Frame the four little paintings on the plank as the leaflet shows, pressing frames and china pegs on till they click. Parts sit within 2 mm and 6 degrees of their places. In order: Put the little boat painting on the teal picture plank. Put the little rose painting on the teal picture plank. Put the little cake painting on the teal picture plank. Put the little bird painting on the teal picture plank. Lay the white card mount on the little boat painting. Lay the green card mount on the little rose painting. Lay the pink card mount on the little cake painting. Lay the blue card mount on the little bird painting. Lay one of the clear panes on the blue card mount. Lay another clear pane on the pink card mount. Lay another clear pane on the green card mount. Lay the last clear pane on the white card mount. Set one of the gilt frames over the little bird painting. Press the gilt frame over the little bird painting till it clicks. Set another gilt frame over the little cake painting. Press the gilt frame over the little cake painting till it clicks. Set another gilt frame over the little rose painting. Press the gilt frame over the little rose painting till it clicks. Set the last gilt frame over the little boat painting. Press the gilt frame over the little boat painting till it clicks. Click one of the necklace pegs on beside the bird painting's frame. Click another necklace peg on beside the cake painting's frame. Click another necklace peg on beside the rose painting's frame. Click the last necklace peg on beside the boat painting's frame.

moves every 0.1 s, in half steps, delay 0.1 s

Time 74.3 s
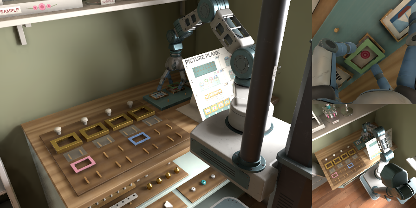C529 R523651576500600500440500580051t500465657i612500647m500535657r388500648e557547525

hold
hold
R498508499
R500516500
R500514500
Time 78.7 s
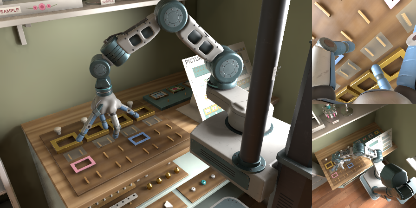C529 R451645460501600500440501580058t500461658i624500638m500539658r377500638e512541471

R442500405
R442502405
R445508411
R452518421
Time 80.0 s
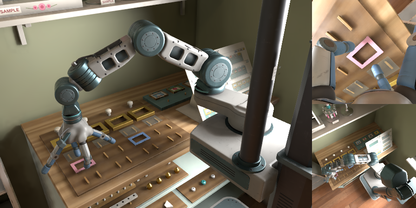C529 R432652429500600500440501580058t500461658i624500638m500539658r377500638e492554450

R498518504
R499520502
R500516500
R500512500
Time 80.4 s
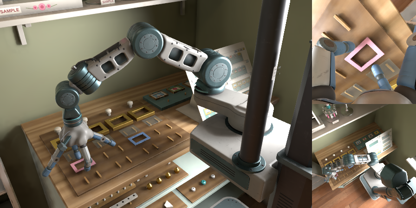C529 R432656430501600500440501580058t500461658i624500638m500539658r377500638e491556450

R500508500
hold
hold
Rt500505500m500495500
hold
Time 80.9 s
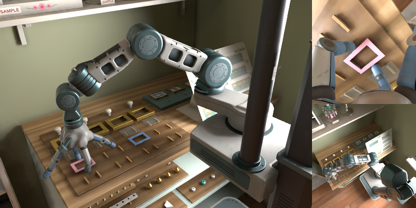C529 R431656430500600500440500580058t500462658i624500638m500538658r377500638e491556450

Rt500502500m500498500
Rt500503499i499500501m500495499r502500502
Ri496500503m500495498r504500503
Rt500504499i495500504m500494498r505500504
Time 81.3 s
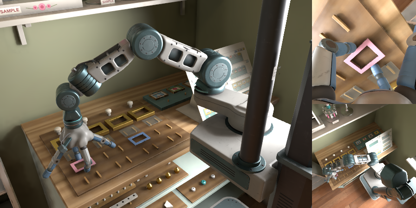C529 R431656430500600500440500580052t500465657i623500639m500536658r377500639e491556450

R500498500t500503499i495500505r505500504
R500486500i493500505
R501472503i493500505r503500503
R512456517i496500503r503500503
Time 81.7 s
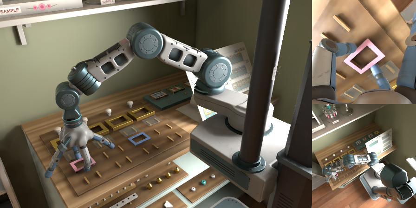C529 R432654430500600500440500580051t500465657i615500646m500536657r383500644e492555450

R525446536i497500502r505500504e536464531
R540456564e548462548
R552474581500500500500e555464556
R557490590
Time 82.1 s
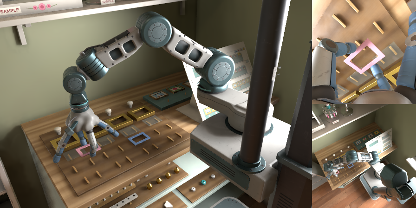C529 R438645440500600500440500580051t500465657i612500648m500536657r387500647e498549456

R558496590
R558500590
R560500591
R558500590
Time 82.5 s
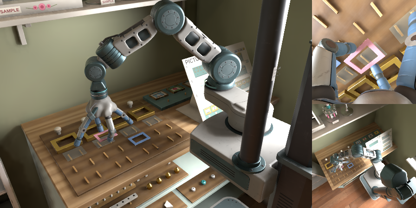C529 R450645459500600500440500580051t500465657i611500648m500536657r388500647e510542468

R558500590
R558500590
R559500593
R558500592
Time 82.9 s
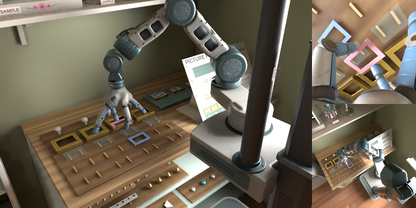C529 R463645478500600500440500580051t500465657i611500648m500536657r388500647e520538478

R558498590
R558498590
R558500590e547498541
R558502590
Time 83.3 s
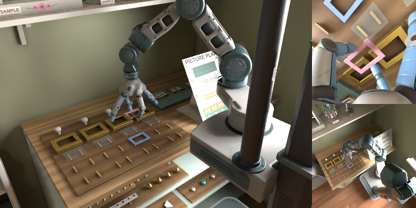C529 R477645500500600500440500580051t500465657i611500648m500536657r388500647e533535489

R560500591
R558500590
R558500590
R558498592
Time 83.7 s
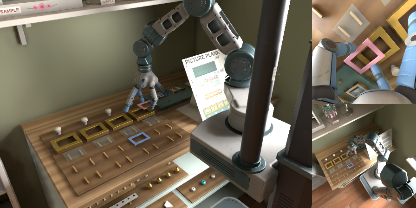C529 R490645520500600500440500580051t500465657i611500648m500536657r388500647e541535498

R558498590
R558500590
R561502590501502498500
R561500590
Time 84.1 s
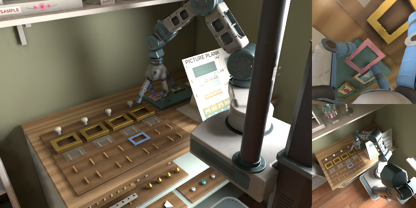C529 R501645537500600500440500580051t500465657i611500648m500536657r388500647e547535504

R562500588
R565500585e541516535
R568500584
R571500583
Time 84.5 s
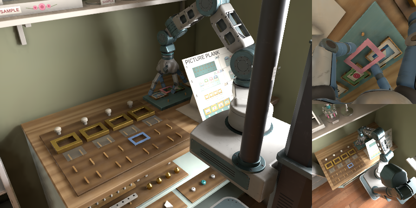C529 R517645558501600500440501580051t500465657i611500648m500536657r388500647e556539514

R569500582
R569500582
R569500582
R569502582
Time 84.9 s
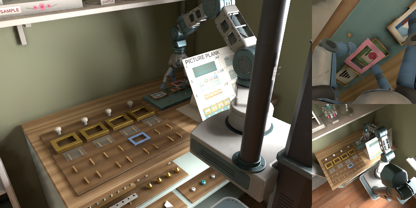C529 R530645573501600500440501580051t500465657i611500648m500536657r388500647e561542520

R568504580
R563510573
R551520560
R531526537502500501500
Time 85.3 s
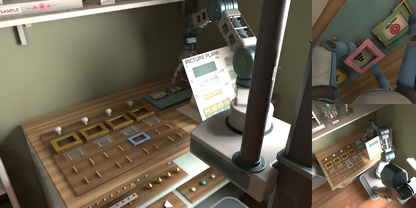C529 R544646590501600499440501580051t500465657i611500648m500536657r388500647e567548529

R515526516
R505516504
R499506502
hold
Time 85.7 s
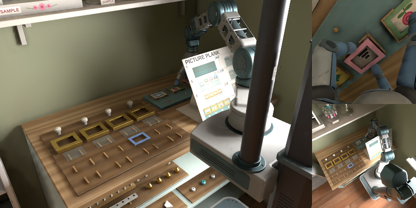C529 R547651593500600500440500580051t500465657i611500648m500536657r388500647e568552533

hold
R501508498
R501516498
R501514498
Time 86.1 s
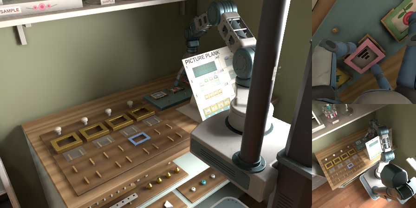C529 R547652593500600500440500580051t500465657i611500648m500536657r388500647e568552533

R500508500
R500504500
R500504500
hold
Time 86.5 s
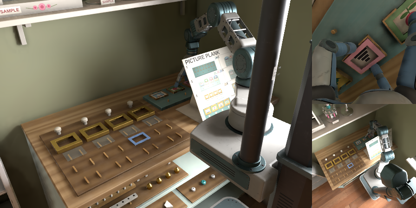C529 R547654593500600500440500580051t500465657i611500648m500536657r388500647e568553534

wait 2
Rt500502500m500497500
Rt500501500m500501500
Rt500498500m500502500
Rt500497500m500503500
hold
Rt500498500i504500498m500501500r497500498
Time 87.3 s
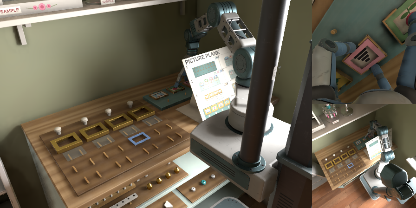C529 R547654593500600500440500580055t500463658i611500648m500538658r388500647e568553534

R500492500i508500494r493500494
R498480499i509500493r491500493
R488466488i507500494r492500494
R472458466i505500495r495500496e498472472
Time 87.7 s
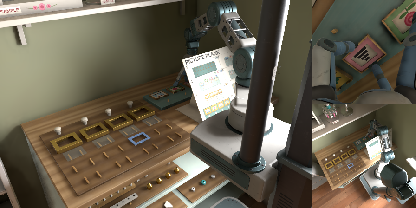C529 R547652593500600500440500580058t500461658i618500643m500539658r382500643e568552533

R454464444
R440478427i502500498r499500499
R430490419r499500499
R426498415
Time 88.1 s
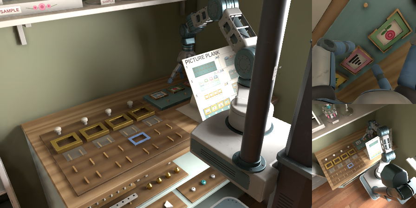C529 R536645580500600501441499580058t500461658i623500638m500539658r377500639e564543523

R428500414
R430500415
R427500416
R427500416
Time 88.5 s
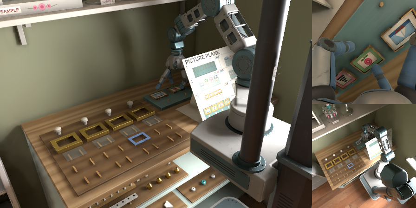C529 R520645562500600501441499580058t500461658i624500638m500539658r376500638e557538515

R428500414
R431498413e468496465
R436498411
R442500408
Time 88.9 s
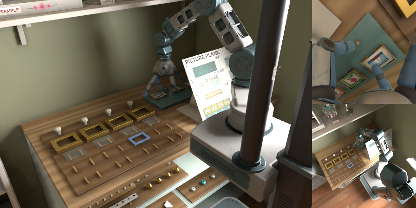C529 R505645544500600501441500580058t500461658i624500638m500539658r376500638e550536506

R447500403
R455500400
R466500397
R469500394
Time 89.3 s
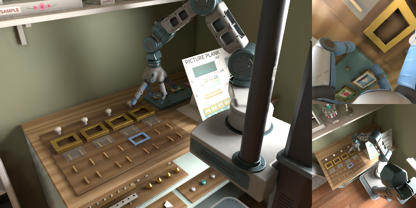C529 R495645523500600501441500580058t500461658i624500638m500539658r376500638e544533497

R472500393
R472498393
R474500394
R474500394498498499500
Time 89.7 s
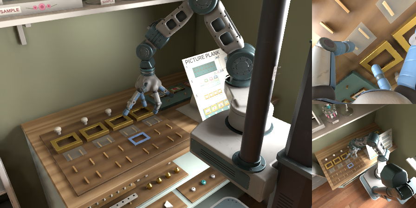C529 R488645500500600501441500580058t500461658i624500638m500539658r376500638e540531487

R474502394
R472502393
R474508398
R478518412e469514463
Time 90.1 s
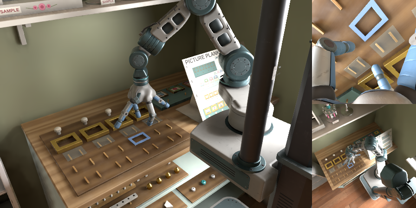C529 R483645480501600500440500580058t500461658i624500638m500539658r376500638e536531480

R484526437e475516473
R492528470
R498524490
R498512499499500502500
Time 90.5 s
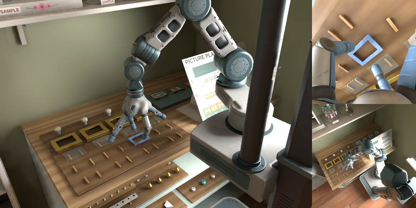C529 R480650466501600500440500580058t500461658i624500638m500539658r376500638e530534474

R500502500
hold
hold
R498508504
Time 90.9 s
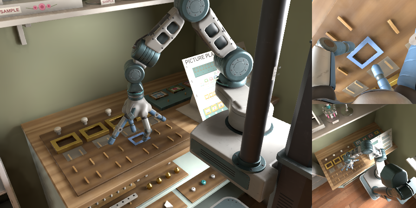C529 R480651465500600500440500580058t500461658i624500638m500539658r376500638e529534474

R497516505
R498520504
R500520500
R501514498
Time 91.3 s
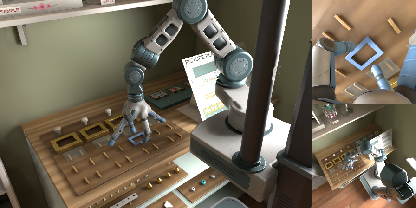C529 R479654466500600500440500580058t500461658i624500638m500539658r376500638e527536474

R500510500
R500506500
hold
hold
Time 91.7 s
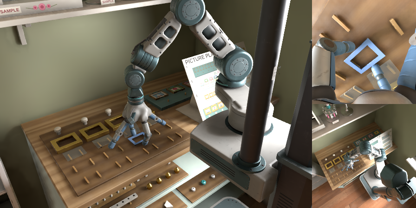C529 R479657466500600500440500580058t500461658i624500638m500538657r376500638e526537474

Rt500505500m500495500
hold
Rt500501500m500499500
Rt500503499i497500503m500496499r501500501
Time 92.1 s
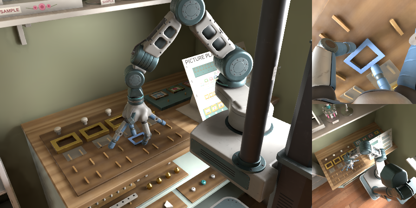C529 R479657466500600500440500580053t500464658i624500638m500536658r376500638e526537473

Ri494500505r504500503
Rt500504499i493500506m500495499r505500504
R500498500r505500504
R500486500i494500504r507500505
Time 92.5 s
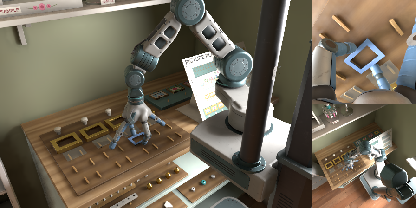C529 R479657466500600500440500580052t500465657i619500642m500536658r380500641e526537474

R501472503i495500503
R507456519i496500503m500495498r505500504
R511448541
R520458570
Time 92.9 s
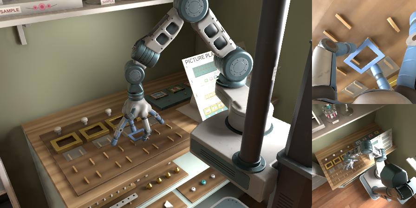C529 R480649468500600500440500580051t500465657i613500647m500536657r387500646e532533476

R525474590
R528488603
R529498605
R530500603
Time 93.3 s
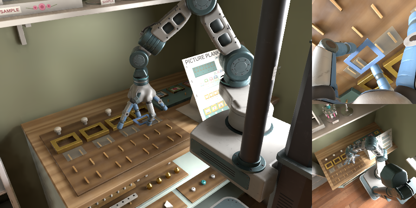C529 R485645485500600500440500580051t500465657i612500648m500535657r387500647e538531483

R530500603
R530500603
R530500603
R528500603
